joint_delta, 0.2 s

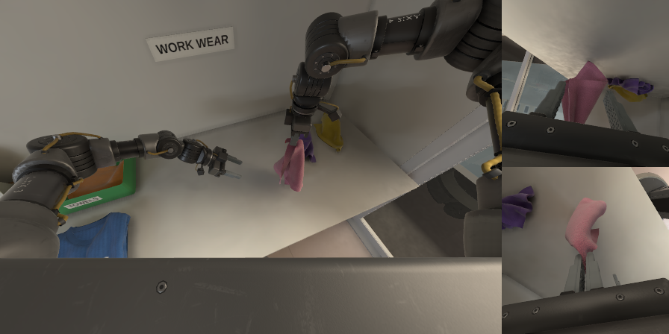R joints 111 19 -112 104 -71 16 92, 513 -146 326, 0 0 -100, -99 15 0, 5. L joints 68 35 -99 93 -25 15 53, 509 51 156, -1 -82 -57, 100 0 0, 61. Torso joints 843. Base. Head 0 56. Camera 122 0 746, 56 0 -83, 0 -100 0

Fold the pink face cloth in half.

R516491476496523513556499 L500500500500500500500500 B500500500
